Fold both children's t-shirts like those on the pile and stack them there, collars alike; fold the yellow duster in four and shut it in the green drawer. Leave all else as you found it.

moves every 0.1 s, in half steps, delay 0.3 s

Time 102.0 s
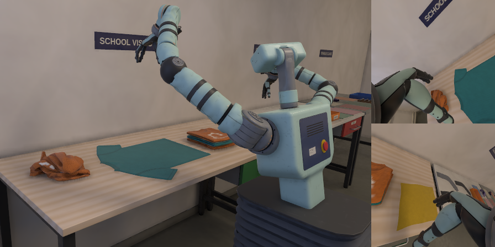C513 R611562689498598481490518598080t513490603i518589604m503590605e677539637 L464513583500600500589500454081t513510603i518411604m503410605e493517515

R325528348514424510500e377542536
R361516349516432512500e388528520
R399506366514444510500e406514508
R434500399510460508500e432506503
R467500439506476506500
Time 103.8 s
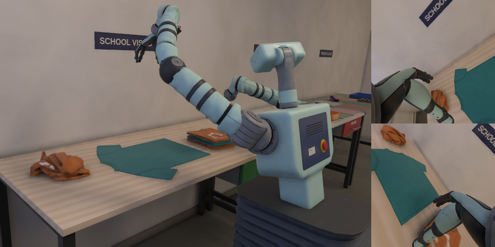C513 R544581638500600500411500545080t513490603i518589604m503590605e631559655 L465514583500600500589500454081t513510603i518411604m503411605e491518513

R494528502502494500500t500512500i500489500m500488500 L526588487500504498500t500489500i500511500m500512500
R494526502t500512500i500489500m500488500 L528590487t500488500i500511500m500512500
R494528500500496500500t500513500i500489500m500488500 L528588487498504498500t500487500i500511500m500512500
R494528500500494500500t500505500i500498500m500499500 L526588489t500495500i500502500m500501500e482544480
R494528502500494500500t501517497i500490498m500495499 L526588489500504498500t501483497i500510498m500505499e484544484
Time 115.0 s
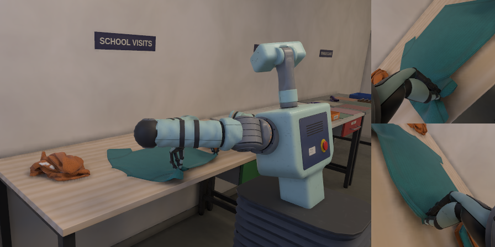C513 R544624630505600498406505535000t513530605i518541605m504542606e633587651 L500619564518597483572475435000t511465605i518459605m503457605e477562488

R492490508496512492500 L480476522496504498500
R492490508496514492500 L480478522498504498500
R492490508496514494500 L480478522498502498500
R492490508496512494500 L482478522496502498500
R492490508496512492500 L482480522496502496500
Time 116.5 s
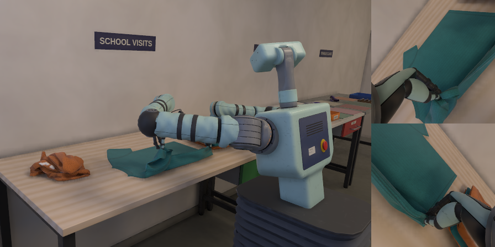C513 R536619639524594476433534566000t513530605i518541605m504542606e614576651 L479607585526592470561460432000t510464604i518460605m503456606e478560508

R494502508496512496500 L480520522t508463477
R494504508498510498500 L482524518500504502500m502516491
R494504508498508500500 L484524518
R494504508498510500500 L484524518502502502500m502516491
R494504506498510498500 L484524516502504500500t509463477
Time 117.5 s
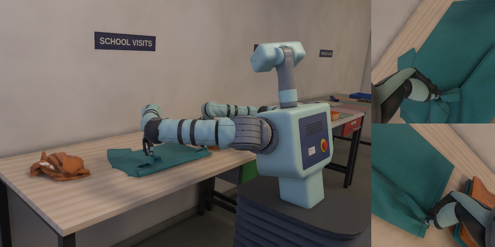C513 R531623644524590464450543575000t513530605i518541605m504542606e607576648 L467621598525592469557460428000t509463604i518462604m502455606e482570521

Rt506540476 L502496498502500502500
hold
hold
hold
R494498504 L496496506
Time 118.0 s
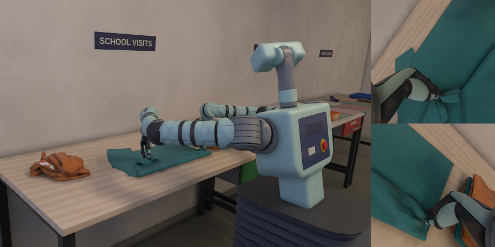C513 R530623644523590463453544576000t513530605i518541605m504542606e606576648 L465623599524592468556461427000t509463604i518462604m502454607e483572523

R488498510 L490496512
R486498512500500502500 L488498512
R486498510t506540477i496475485 L490498512502498500500
R492498506t504530485i497483491m500493495 L494496508t507474486i498513493m502510494
R498496502t501509495i499502499m500505498 L498496502500500500500t505497497i500495500m501498497
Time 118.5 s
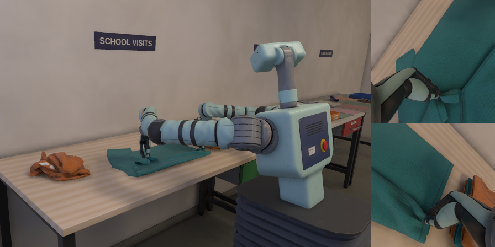C513 R528624646523590463453544576000t513530605i518541605m504542606e605576647 L463624601524592469556461427000t509463604i518462604m502454607e484572525

R500496500t500494499i499510499m500512499 Lt504513500i500485502m501490499
R500496500t500491500i499515500m501514500 L502496500t504517501i500482501m500490499
R500496500t500488501i500516500m501512501 L500496500t505518501i499482500m500491500
R500496500t500493500i500509500m500505500 Lt501509501i500491500m500496500
R500498500t500498500i500502500m500501500 L500496498t500502500i500498500m500499500
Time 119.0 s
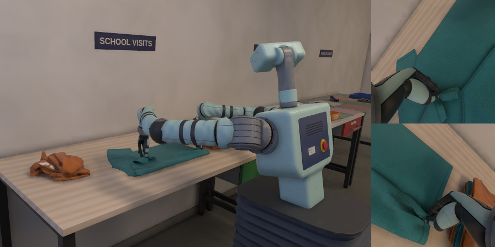C513 R526624648523590463453544576005t513530604i517546605m503549604e603576646 L461624603524592469556461427003t511467603i518453605m503449605e485572528

R500498500 L500496500i500502500m500501500
R500496500
hold
hold
hold
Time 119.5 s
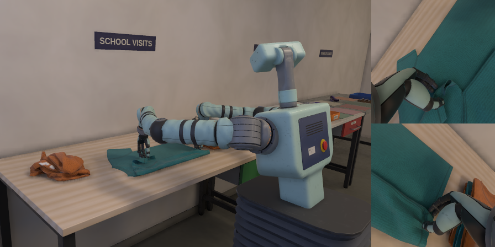C513 R525624648523590463453544576023t513522604i517557605m504557605e602576646 L461624604524592469556461427023t513479605i518443605m503443605e485572529

hold
L502498496
hold
L504496496
hold
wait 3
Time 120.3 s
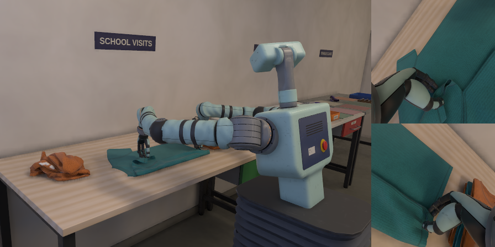C513 R525624648523590463453544576023t513522604i517557605m504557605e602576646 L461624603524592469556461427023t513479605i517443605m503443605e485572528

R496496504506498504500 L492496504508498506500
R490494512510496506500 L482496510516496512500
R488494514512496506500 L478496512518496514500
R488494514512496508500 L478496512518496514500
R488494514512496508500 L478496512516496514500
R488492514512496508500 L480494512516496514500
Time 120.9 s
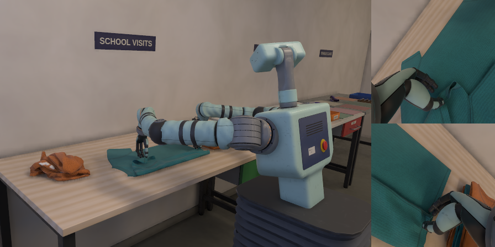C513 R523624651520593469449537578023t513522604i517557605m504557605e602577646 L457624606518596478560472425023t513479605i517443605m503443605e484572526

R488486512514498508500 L484488512516498514500
R490480510516500510500 L488480512516500512500
R490476508516500512500 L488478510516500512500
R490472510516500510500t500497500i500503500m500503500 L490474510516500512500t500503500i500497500m500497500
R490456510514500508500t500496500m500504500 L502460502512504508500i500496500m500496500
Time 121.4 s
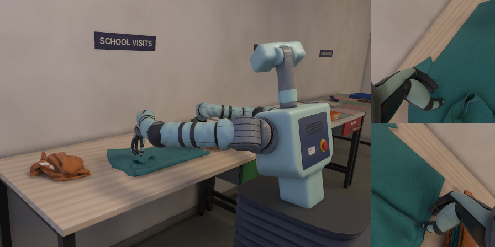C513 R519622655514597480445525580023t513522604i517557605m504557605e601577646 L451622610507599492564489424023t513479605i517443605m503443605e483574524

R490438510512500508500 L514442492506508504500t500503500
R488430512510500508500t500498500 L520434488504508502500
R488428512510500508500 L520434488504508502500
R488428510512500508500 L520434490502508502500
R490434510510500506500 L518438490502508502500
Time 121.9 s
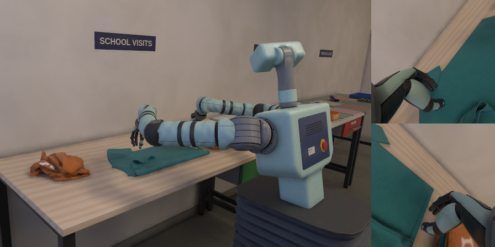C513 R515610659505600493443509582029t513518604i517560605m504561605e602573647 L451612611499600502562502422029t513481605i517440605m503440605e481571519

R496460506506500504500 L512462494
R500484502 L506486498500502500500
R502496500
hold
L502496498
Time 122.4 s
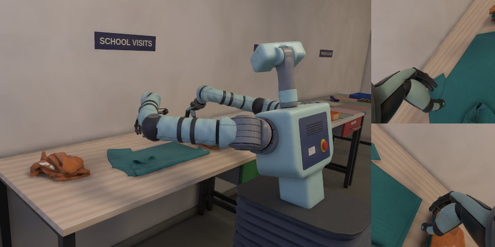C513 R512596661500600500443500582030t512518604i517560605m504561605e600565647 L455598609497600504557505418030t513482605i518439605m503439605e479565514

hold
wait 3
L512518478508492508500
L523538456516484516500
L527544447520482516500
L527544447520482516500
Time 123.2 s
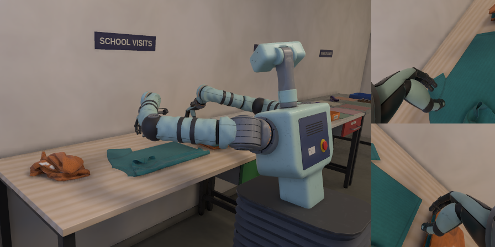C513 R512596662500600500443500582030t512518604i517560605m504561605e600565647 L455599609496600505558506419030t513482605i518439605m503439605e479566511

L529546451518482516500
R504498500 L529546453518480516500
L527546453518480518500
L525544456518482516500
L515532474510490510500
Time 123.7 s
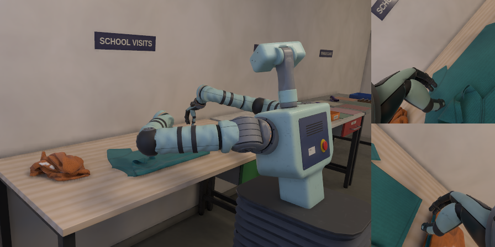C513 R512595661500600500443500582030t512518604i517560605m504561605e600565647 L461611596479596519567528431030t513482605i517439605m503439605e478574497

L502518494
L498512502
L498512504500500500500
L498512504e500502508
L498510502
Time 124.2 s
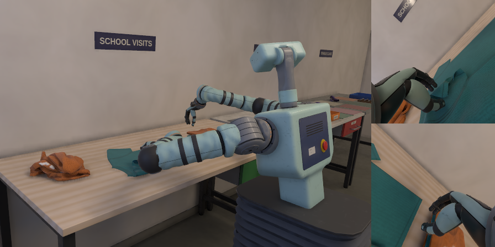C513 R512596661500600500443500582030t512518604i517560605m504561605e600565647 L465621588466590527571544444030t513482605i517439605m503439605e480585490

L492504506
R502496498 L488498510
L486496512
L484496512
L484494512
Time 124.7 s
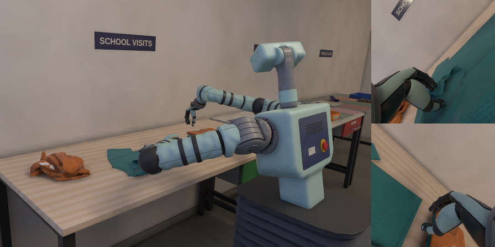C513 R512596661500600500443500582030t512518604i517560605m504561605e600565647 L462624590466590527571543444030t513482605i517439605m503439605e481586491

L486494512
L486496512
L486496514
L486496512
L486496510
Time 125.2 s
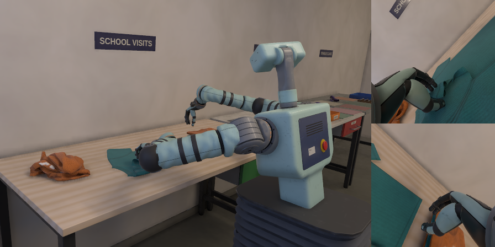C513 R512596661500600500443500582030t512518604i517560605m504561605e600565647 L458624593466590527571543444030t513482605i517439605m503439605e480585494

L492496506
hold
hold
hold
hold
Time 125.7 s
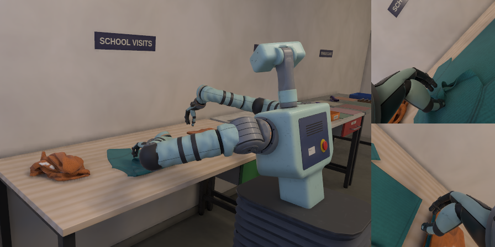C513 R512596661500600500443500582030t512518604i517560605m504561605e600565647 L454624596466590527571543444030t513482605i517439605m503439605e480585496

L502496500
L502496502
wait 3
L494496504
L486494510
L484494512
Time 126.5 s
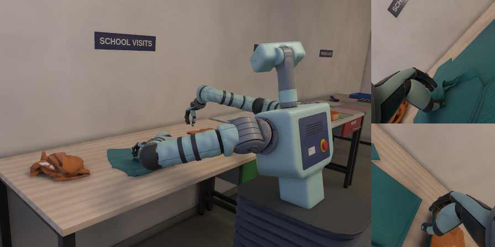C513 R512596661500600500443500582030t512518604i517560605m504561605e600565647 L454624597466590527571543444030t513482605i517439605m503439605e480585497

L484494510e498492516
L484494510
L482494510
L484494512
L484494512
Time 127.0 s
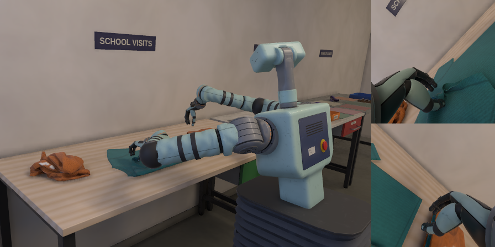C513 R512596661500600500443500582030t512518604i517560605m504561605e600566647 L449623600466590527571543444030t513482605i517439605m503439605e480584500

L484492514
L484490516500502500500
L484490516500504500500
L484490516502504500500
L484490516502504500500
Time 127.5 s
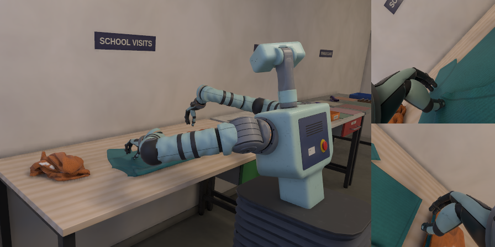C513 R512596661500600500443500582030t512518604i517560605m504561605e600566647 L443622604466590527570543444030t513482605i517439605m503439605e480583504

L486484514498506500500
L498462508492510494500
L512442502486514486500e490440510
L518432500482516484500
L518430500480518482500
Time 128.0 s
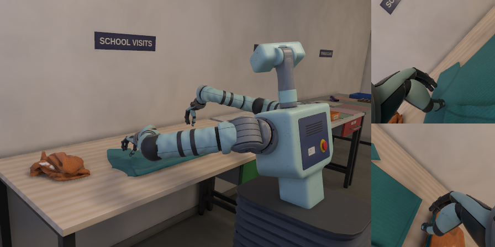C513 R512596661500600500443500582030t512518604i517560605m504561605e600566647 L440618608470592527568540438030t513482605i517439605m503439605e480578508

L518432500480518482500
L516436500482516484500
L514460500488510490500
L508484500
L502496498500500498500
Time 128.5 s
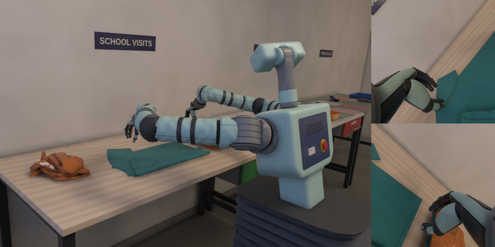C513 R512596661500600500443500582030t512518604i517560605m504561605e600565647 L444601608489598513561517423030t513482605i517439605m503439605e478562510

hold
hold
B501500500
B508501500
B519501501
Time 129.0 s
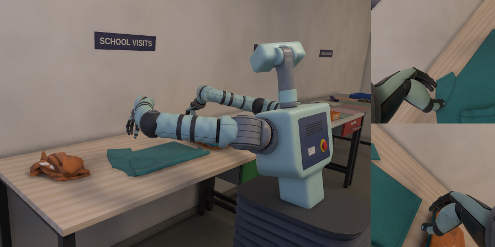C513 R512596661500600500443500582030t512518604i517560605m504561605e600565647 L445600608491599512560515422030t513482605i517439605m503439605e478561511

B531502502
B541503502
L496502504 B546503502
B545503503
B539503502
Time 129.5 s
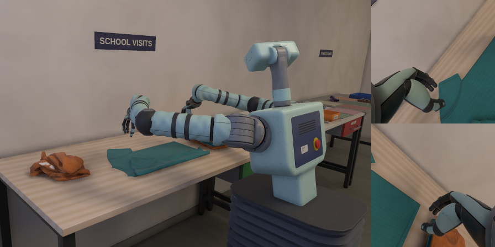C513 R502596669500600500443500582030t512518604i517560605m504561605e589566655 L435599615491599512561515422030t513482605i517439605m503439605e469561520

B529502501
B517501501
hold
hold
hold
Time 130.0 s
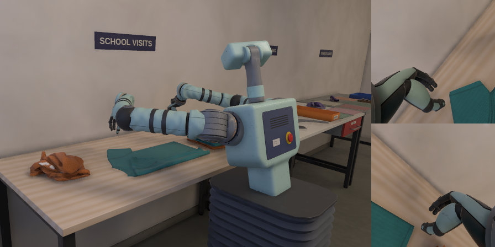C513 R486596681500600500442500582030t512518604i517560605m504561605e575565667 L419600627491599512561515422030t513482605i517439605m503439605e454561529

hold
hold
hold
hold
hold
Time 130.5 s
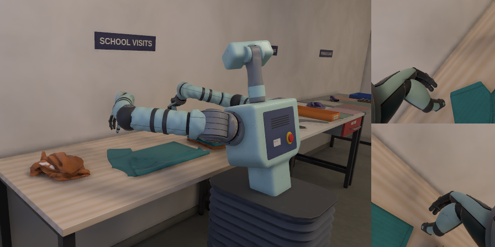C513 R487595681500600500442500582030t512518604i517560605m504561605e574565667 L420599626491599512561515422030t513482605i517439605m503439605e454561530

hold
hold
R510528500500510500500 L502522512496502498500
R518556500500520500500 L502546522490504494500
R520564500500522500500 L503554526488506492500
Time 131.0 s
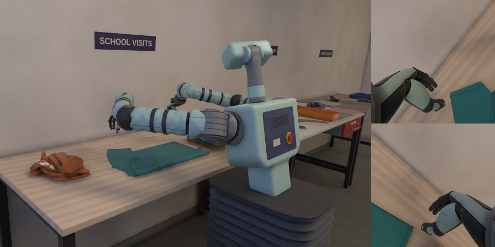C513 R487596681500600500442500582030t512518604i517560605m504561605e574565667 L420599626491599512561515422030t513482605i517439605m503439605e454561530

R520564500500522500500 L505552528490506494500
R520562498500522500500 L503550526490506494500
R520558498500520500500 L504546522492504494500
R512536498500512500500 L504528512496502498500
hold
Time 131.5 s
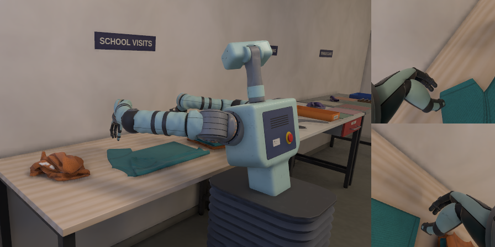C513 R491613681500600500460500592030t512518604i517560605m504561605e576574667 L420614634499600502558502418030t513482605i517439605m503439605e458568543

hold
L502494496500500500500
hold
hold
hold
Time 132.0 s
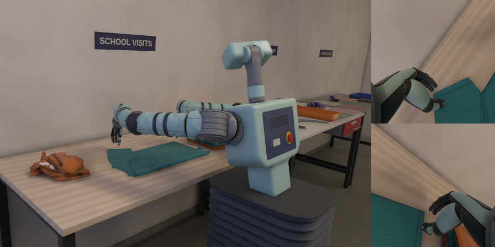C513 R492618681500600500465500594030t512518604i517560605m504561605e576576666 L420618635500600500557500418030t513482605i517439605m503439605e460570546

hold
R502512500 L502512498
R500526500 L500526498
R498532500 L500532500
R496530502 L502530500
R500520500 L502518498
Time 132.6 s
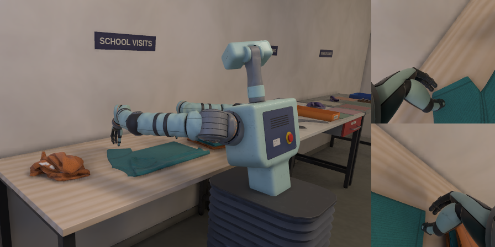C513 R492622681500600500465500594030t512518604i517560605m504561605e576578666 L420622635500600500557500418030t513482605i517439605m503439605e461571547

R502508498 L504506496
R502502498 L504502496
R502502498 L502504498
R502504498 L502504498
R502504498 L504502498
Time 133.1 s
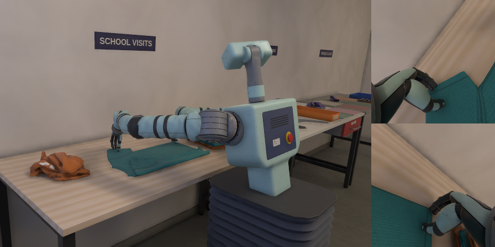C513 R491627682500600500465500594030t512518604i517560605m504561605e576581665 L420627635500600500557500418030t513482605i517439605m503439605e462574548

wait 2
L502500498
hold
Rt500503500i500498500m500498500 Lt500496500i500502500m500502500
Rt500505500i500496500m500496500 L504500496t500494500i500504500m500505500
R504500496i500496500 L504500494
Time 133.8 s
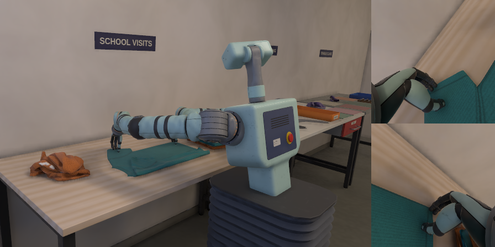C513 R492628682500600500465500594030t512518604i517560605m504561605e575581665 L420628636500600500557500418030t513482605i517439605m503440605e462575549

R504500494t500505500i500495500m500496500 L504500492t500495500i500504500m500505500
R504502494t500505500i500495500m500496500 L506500494t500495500i500504500m500505500
R504502494i500495500m500496500 L506500494i500504500m500505500
R504502494t500504500i500495500m500496501 L504502494t500495500i500504500m500505500
R504502494t500504500i500495500m500496501 L504502494t500495500i500504500m500505500
R504502494t500504500i500495500m500496500 L504500494t500495500i500504500m500505500
